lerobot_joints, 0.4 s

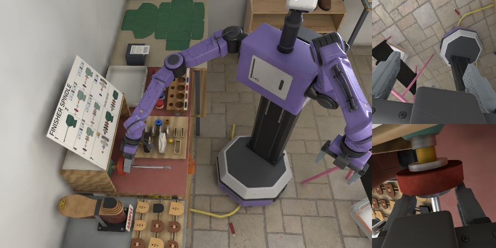R joints 78 31 89 47 73 53 -124, 756 -273 100, 52 16 -84, -66 -56 -51, 57. L joints 162 -16 -48 88 60 -112 -8, 423 413 492, 0 0 -100, 0 -100 0, 94. Torso joints 794. Camera 1018 396 1347, -40 -42 -82, -69 73 -4
{"right_j1.pos": 78.1, "right_j2.pos": 31.1, "right_j3.pos": 89.1, "right_j4.pos": 47.4, "right_j5.pos": 73.4, "right_j6.pos": 52.9, "right_j7.pos": -124.5, "right_grip.pos": 61, "left_j1.pos": 161.9, "left_j2.pos": -16.2, "left_j3.pos": -48.1, "left_j4.pos": 87.7, "left_j5.pos": 60.5, "left_j6.pos": -111.6, "left_j7.pos": -8.4, "left_grip.pos": 100, "t1.pos": 793.9}

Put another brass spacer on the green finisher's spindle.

{"right_j1.pos": 83.8, "right_j2.pos": 42.0, "right_j3.pos": 86.0, "right_j4.pos": 65.5, "right_j5.pos": 70.7, "right_j6.pos": 61.1, "right_j7.pos": -119.1, "right_grip.pos": 61, "left_j1.pos": 162.0, "left_j2.pos": -16.3, "left_j3.pos": -48.1, "left_j4.pos": 87.9, "left_j5.pos": 60.5, "left_j6.pos": -111.5, "left_j7.pos": -8.5, "left_grip.pos": 100, "t1.pos": 793.9}
